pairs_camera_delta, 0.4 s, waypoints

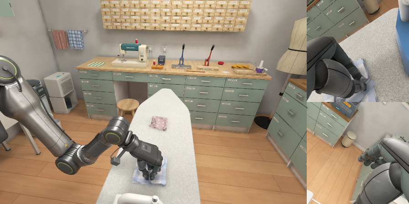R 52 -186 135, -1 88 48, 99 8 -11, 114, tips 18 -13 147, 25 124 148, 5 125 149, -15 125 145, -33 123 122. L -13 297 625, -1 87 49, -100 -2 2, 0, tips 18 -46 149, 20 -62 150, 7 -52 80, -11 -48 71, -25 -47 64. Camera 1469, 1 -88 -48

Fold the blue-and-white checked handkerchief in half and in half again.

R: position x=+0 y=+0 z=+0 rotation rx=+0.0 ry=+0.1 rz=-0.1 | L: position x=-14 y=+0 z=+5 rotation rx=-0.1 ry=+2.9 rz=+1.7 thumb thumb_x=+2 thumb_y=-19 thumb_z=-6 index index_x=+3 index_y=+17 index_z=-6 middle middle_x=+0 middle_y=-1 middle_z=-4 ring ring_x=-1 ring_y=-2 ring_z=-4 little little_x=+0 little_y=-1 little_z=-3
